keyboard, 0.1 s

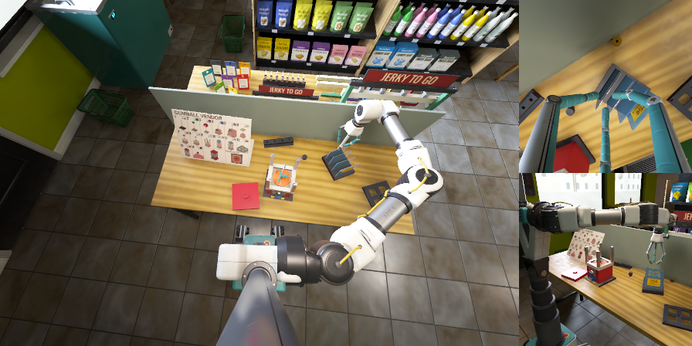R 450 958 540, 0 100 0, 40 0 -91, 30, tips 0 -21 200, 18 11 199, -19 11 200. Base. Camera 1124, -1 93 36, 100 1 0

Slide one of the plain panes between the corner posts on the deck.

> d1 f1 x1
